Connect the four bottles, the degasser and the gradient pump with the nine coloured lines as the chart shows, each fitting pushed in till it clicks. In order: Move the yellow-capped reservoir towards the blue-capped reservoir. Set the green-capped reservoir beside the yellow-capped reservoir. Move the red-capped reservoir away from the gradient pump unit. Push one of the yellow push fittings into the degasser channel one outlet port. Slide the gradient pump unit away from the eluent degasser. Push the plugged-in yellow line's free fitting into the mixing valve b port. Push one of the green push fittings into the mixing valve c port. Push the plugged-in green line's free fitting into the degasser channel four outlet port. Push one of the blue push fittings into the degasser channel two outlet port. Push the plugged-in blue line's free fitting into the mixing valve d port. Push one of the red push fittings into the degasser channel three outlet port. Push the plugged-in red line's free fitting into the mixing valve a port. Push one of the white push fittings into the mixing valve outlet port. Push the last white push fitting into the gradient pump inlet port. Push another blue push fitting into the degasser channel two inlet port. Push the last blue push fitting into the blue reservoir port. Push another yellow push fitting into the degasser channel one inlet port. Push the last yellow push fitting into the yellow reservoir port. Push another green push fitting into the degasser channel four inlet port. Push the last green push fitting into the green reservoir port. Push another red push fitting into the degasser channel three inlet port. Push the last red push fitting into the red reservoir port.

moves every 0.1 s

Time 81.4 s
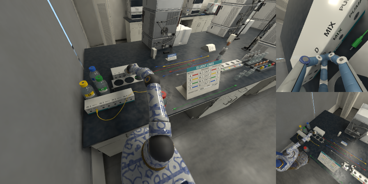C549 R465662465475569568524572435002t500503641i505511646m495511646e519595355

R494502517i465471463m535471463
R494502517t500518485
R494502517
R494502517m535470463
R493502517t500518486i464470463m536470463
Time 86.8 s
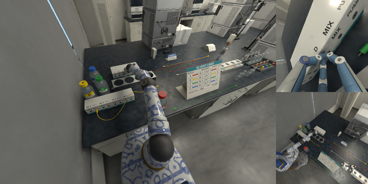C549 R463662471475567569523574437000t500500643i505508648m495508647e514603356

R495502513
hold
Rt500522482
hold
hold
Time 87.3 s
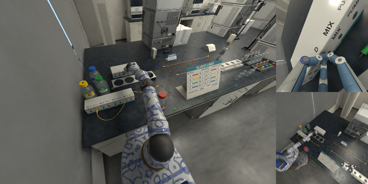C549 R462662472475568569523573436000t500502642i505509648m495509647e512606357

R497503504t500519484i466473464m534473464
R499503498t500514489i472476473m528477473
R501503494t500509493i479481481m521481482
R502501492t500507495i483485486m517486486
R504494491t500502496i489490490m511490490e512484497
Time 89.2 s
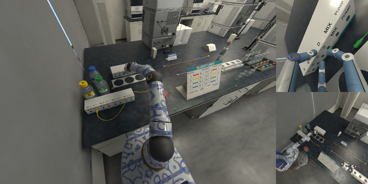C549 R465654463474567570523575437032t500476646i521512647m479512647e521588352

R507494496499501500500
R514488490498503500500
R522481484495508501500
R528478480492514501500
R533477477490520501500
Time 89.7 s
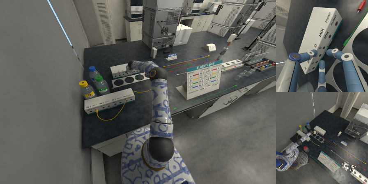C549 R474648457482571568514571431030t500477646i520511647m480512647e525577348

R536479474489524501500
R538482472490526500500
R541486472491527500500
R541491471493527499500
R542496471495528498500e499483486
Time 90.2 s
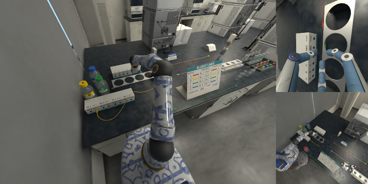C549 R494640445507580560482560422030t500477646i520511647m480512647e525562338

R542502471496528497500
R542507471498528497500
R541512472500527496500
R540518473502527495500
R539525474503526495500
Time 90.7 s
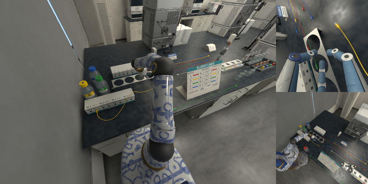C549 R519644428540579546447561441030t500477646i520511647m480512647e523556333

R537530476504524495500
R535533480503517496500
R529533485502510497500
R522530491
R515525496
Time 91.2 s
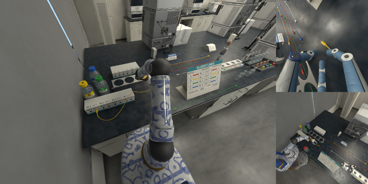C549 R536660419556574537438567459030t500477646i520511647m480512647e522560336

R509518499
R505511500
R502505500
R501502500
hold
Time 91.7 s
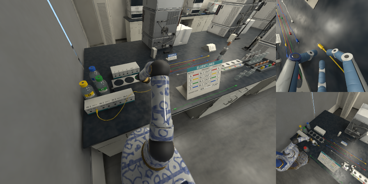C549 R539666418556574537438567459030t500477646i520511647m480512647e522563339

hold
hold
R507500505
R514502511
R520507515e512512509
R522511516500499500500e513515510
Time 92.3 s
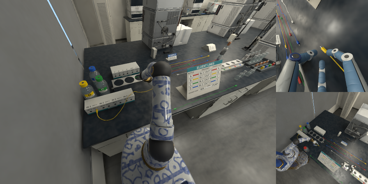C549 R544667422556574537438567459030t500477646i520511647m480512647e525566341

R517516512e509515510
R509518506
R504515502
R501511501
R500507500
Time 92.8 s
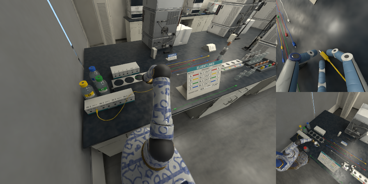C549 R549676426555574537438567458030t500477646i520511647m480512647e527572345

R500505500
hold
Rm500501500
Rt500502500i497500500m503500500
Rt500503499i495499499m504499499
R501502500t500511495i485493493m514493493
Rt500519491i476488486m523488486
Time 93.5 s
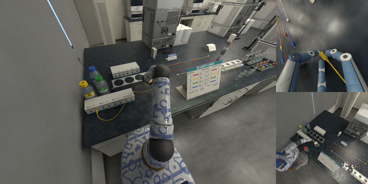C549 R549676426555574537438567458023t500479646i517509646m483509646e527573345

R500500500t500519490i477487484m523487485
Rt500511495i484492490m517492490
Rt500507497i481493488m519493489
Rt500513493i474489480m526489480
R500500500t500514491i472488478m528488478
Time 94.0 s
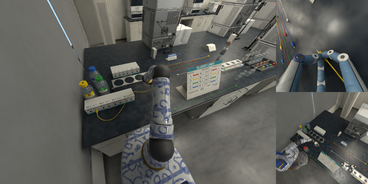C549 R549677426555574537438567458002t500494640i510502643m489502643e527573345

R500501500t500515490i471487476m529487476
Ri471487475
Rm529487475
R500501500
hold
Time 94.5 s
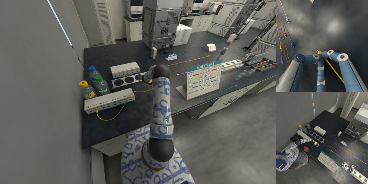C549 R549677426555574537438567458001t500495639i510502643m490502643e527573345

hold
hold
hold
hold
R499490500
R496478500
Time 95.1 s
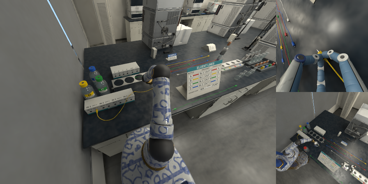C549 R548675426555574537438567458001t500495639i510502643m490502643e527573345

R489465500
R479459500499499500500
R464460501498496501500
R453466502496492502500
R447476502493485503500
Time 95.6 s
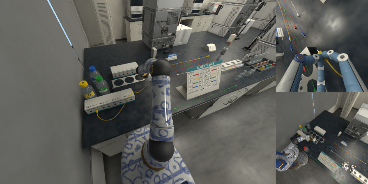C549 R531656426551577539441564451001t500495639i510502643m490502643e523563338

R446486501491479504500e500493494
R448494501492475504500e504496496
R450497502493473504500
R451499504494472505500
R451500506495471505500
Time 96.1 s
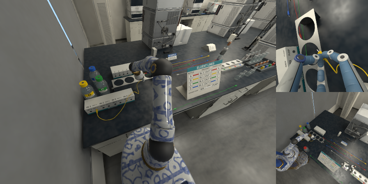C549 R503653428525585546468552421001t500495639i510502643m490502643e524560336

R452501510497471504500
R453501515499471503500
R455501518501470503500
R455500521503470503500
R454500523505472503500
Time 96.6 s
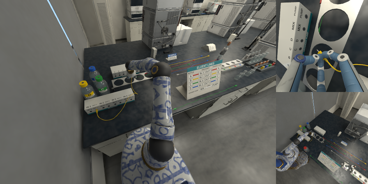C549 R477653436495586551511551415001t500495639i510502643m490502643e525567342

R452501525506475503500
R449502527506481502500
R447504528505487502500
R453510525
R464517522501498501500
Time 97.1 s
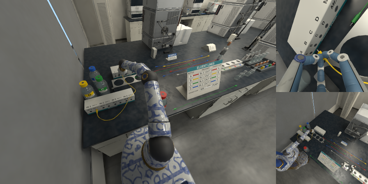C549 R453655448479583553530557423001t500495639i510502643m490502643e514586351

R477521517
R487522512
R494518508
R497513505
R499507503
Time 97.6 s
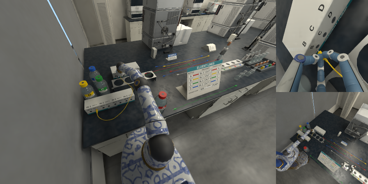C549 R445664454479582553530557424001t500495639i510502643m490502643e503601353

hold
R501500500501500500500
hold
hold
hold
R500501502
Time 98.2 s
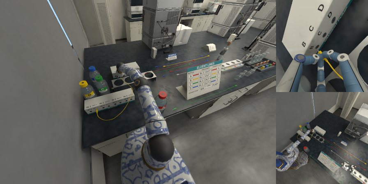C549 R445665454479582554530558424001t500495639i510502643m490502643e503601353

R500503504499500500500
R500505504
R500505504
R500504503
R499504502501500500500
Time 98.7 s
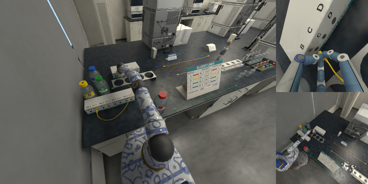C549 R445667456479582553530557424001t500495639i510502643m490502643e500606353

R498504502502500500500
R498504503502500501500
R498502503502500501500
R499500503502500501500
R500501502502500501500
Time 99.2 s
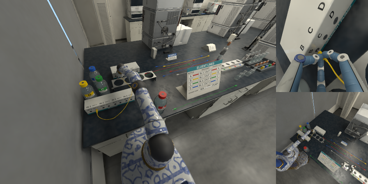C549 R444668457478580555530560426001t500496639i510502643m490502643e500607353

R500501501
hold
hold
R500501502502500500500
R499501503504500501500
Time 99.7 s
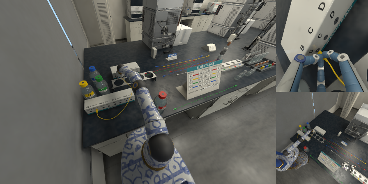C549 R444668458477579557530561427001t500496639i510502643m490502643e501606353

R499501504505500502500
R499502503505500502500
R499501504505500502500
R498501507
R498500508
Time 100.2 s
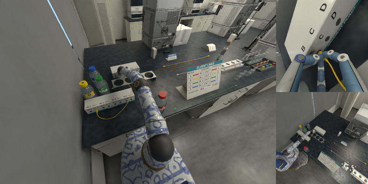C549 R444669460475574563528567431000t500496639i510503643m490502643e503604354

R498501507
R498501505501500500500
hold
R499501504
hold
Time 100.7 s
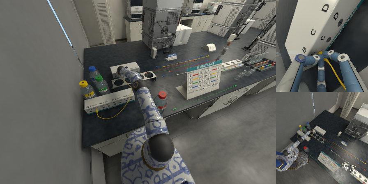C549 R443669460475574563528567432000t500497638i510503643m490503643e501606354

hold
R499500502t500509494i473487477m527487478
R500500501500500500500t500503498i479490485m521490485
R500500501t500498501i485494491m515494491
R500498500t500496502i488496493m512496493
R502489499t500494503i493499496m507499496
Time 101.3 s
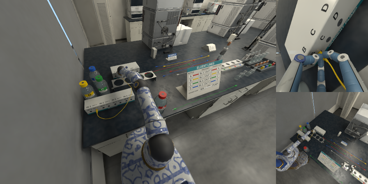C549 R444669460475574562528567431002t500495640i510503643m489503643e502605353

R504479496500501501500t500488505i502504501m498505501
R512468489497504505500t500484506i509507503m492508503e524468499
R521466482494508508500t500487505i512508505
R526472479489514513500m491505503
R527480477485519516500
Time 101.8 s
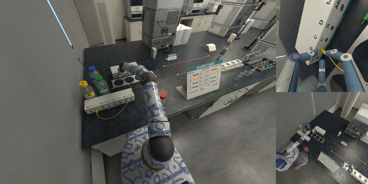C549 R451655454474576560511564424026t500478646i518510646m482510646e514588352

R527486479483521517500
R527490481481522516500
R525493482480523515500
R524495482480524513500
R525496482480524511500
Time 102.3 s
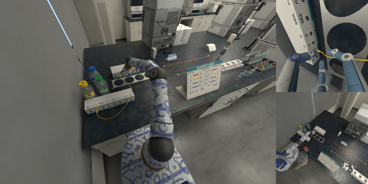C549 R465650443474585545462534414029t500477647i519511647m480511646e526579348

R525496482479525510500
R526497481480526508500
R527498481481526506500
R528499480482527505500
R530500480482528504500
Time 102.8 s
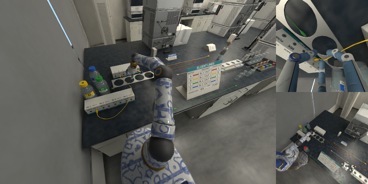C549 R479649433478594527423500436029t500477647i519511647m480511646e531574346

R530500480483529503500
R531500480485529502500e510492494
R532500479486529501500e511491493
R533501478487530500500e511489491
R533502479489531500500e510487489
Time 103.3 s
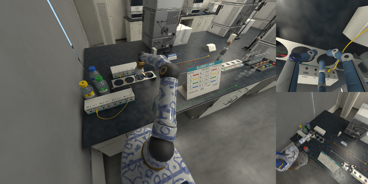C549 R496649422485598512402487487029t500477647i519511647m480511646e536569341

R534502479490531501500
R534502478491531501500
R535502478492531501500
R535502477493531502500
R536503478494530503500
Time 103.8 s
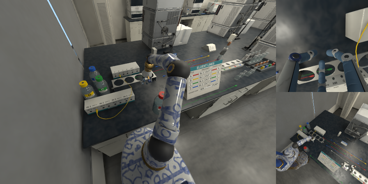C549 R515650411488599506411486544029t500477647i519511647m480511646e543560333

R536503478494530504500
R535503479494530505500
R536503478493530507500
R536503479492530508500
R535503479491530508500
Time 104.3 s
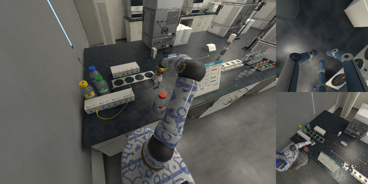C549 R533652399480598503450487586029t500477647i519511647m480511646e550555324

R535503479491529508500
R535504479490528509500
R535504480488527510500
R534504481486527510500
R533503481485527509500
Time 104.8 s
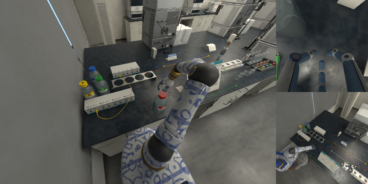C549 R551654389464593498502503600029t500477647i519511647m480511646e560556319

R533503481484526509500e521513498
R532504481482525509500e522516500
R531504482481525508500
R530504482480524507500
R530505482479523506500
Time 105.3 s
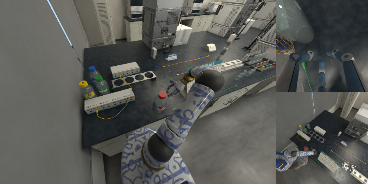C549 R568655379448585490543537582029t500477647i519511647m480511646e570564320

R531505481477523505500
R532506480476522503500
R532507479477521501500
R531509479480518500500
R529511479483514499500
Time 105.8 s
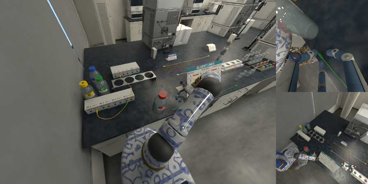C549 R584659368438576480566564539029t500477647i519511647m480511646e578576322

R523514481489509499500
R516516485494504499500
R508514490
R502511495
R499506498
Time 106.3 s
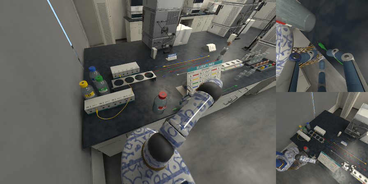C549 R591666361437574476569567526029t500477647i519511647m480511646e582582322

hold
hold
hold
hold
R492500498
R483501495
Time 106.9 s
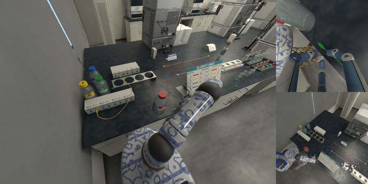C549 R590666360437574476569567526029t500477647i519511647m480511646e581581322

R475505493
R473510492
R480515494500499500500
R489517496
R496515499
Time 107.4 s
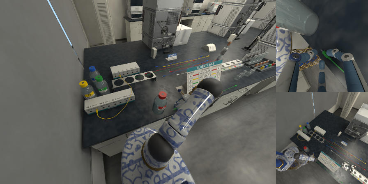C549 R580672357437574476569567527029t500477647i519511647m480511646e578576322

R498512499
R500508500
R500505500
hold
R500502500
Rt500503500i497500500m502501501
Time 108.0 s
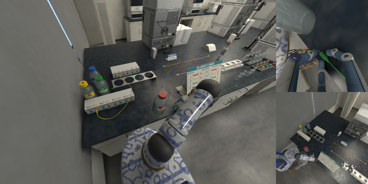C549 R579676357437574476569567527028t500477647i519510646m480510646e579578323

Rt500503499i496499499m503500499
Rt500511495i486494493m513495494
Rt500519491i477488487m523489487
Rt500518491i478488486m522488487
Rt500510495i485493491m515493491
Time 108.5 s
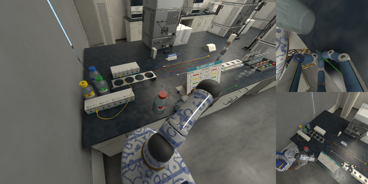C549 R579676357438574476569567527004t500491641i510503642m489503642e579578323

R500500500t500507497i482493489m518493490
Rt500512493i475489482m525489482
R500501500t500514491i473488479m527488479
Rt500515490i471487476m528487477
Rt500515490i471487475m529487476
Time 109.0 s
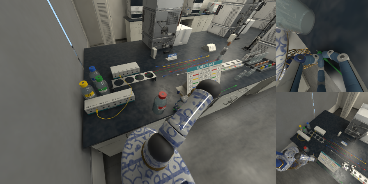C549 R579677357438574476569567527001t500495640i510502643m489503643e579578323

Rt500514490
R500501500m529487475
hold
hold
R500501500
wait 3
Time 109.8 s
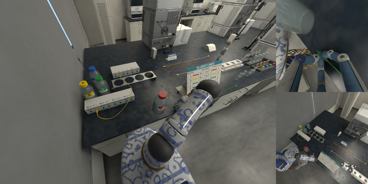C549 R579677357437574476569567527001t500496639i510502643m490503643e579579323

R500496500
R500491500500501500500e501495495
R500484500500502501500
R500479500500504502500
R499473500499506503500
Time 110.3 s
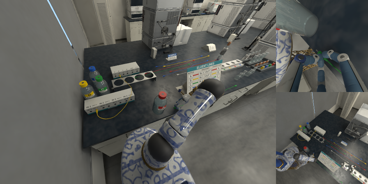C549 R579670357435573478569568524001t500496639i510502643m490503643e579575321

R498469499499507504500
R498464499499509505500
R498459499500511506500
R498453499500513507500
R497447499500515508500
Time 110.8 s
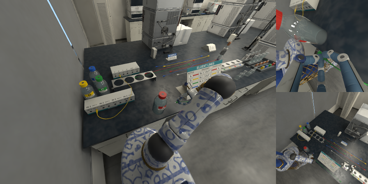C549 R578648357426566492566575510001t500496639i510502643m490503643e577565313

R496442499500517510500
R496438499501518511500
R496431499502520511500
R494427499502521511500e482470468
R493425498503522512500
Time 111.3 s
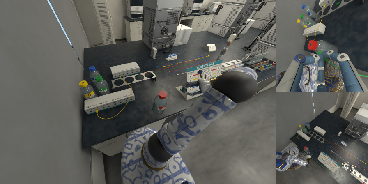C549 R575612358418553522552585491001t500496639i510502643m490503643e569550299

R492424498504523513500
R492424499504523513500
R491424500505523512500
R492425500506522511500
R492424500507521510500
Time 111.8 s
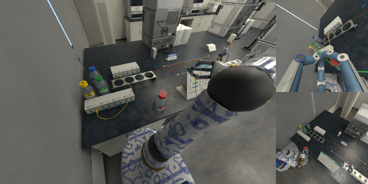C549 R572572359426533559528594482001t500496639i510502643m490503643e550536284

R492423501507520509500
R492423501507519509500
R491422502507517508500
R491423503507516506500
R490427505506514505500
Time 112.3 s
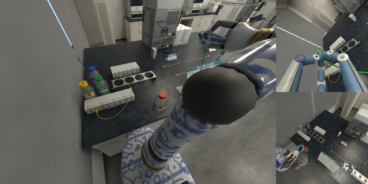C549 R568531360446518582511598486001t500496639i510502643m490503643e530531275

R487433508505512504500
R484440512504511503500
R482447515503510502500
R479454518502508502500
R477462521501507501500
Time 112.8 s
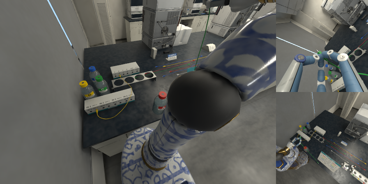C549 R559502368460513591505599488000t500496639i510502643m490503643e522530273

R474471524500506500500
R472478527499505499500
R470488530497503499500
R468497532497502499500
R466507534497502498500
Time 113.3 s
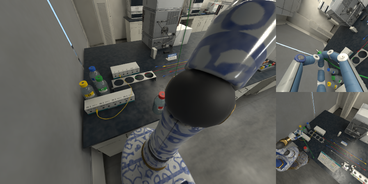C549 R543496383465518592506598483000t500496639i510502643m490503643e521530274

R463516536496501498500
R461527538495500498500e494501505
R460536539495499498500
R460543537495499498500
R460547536495498498500
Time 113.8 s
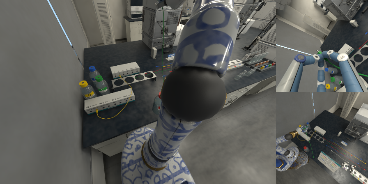C549 R522513402464528589510596474000t500497638i510501643m490503643e520530276

R462550534496497498500
R462553533496496498500
R463557531496495497500
R464559529496495497500
R465561528496494498500
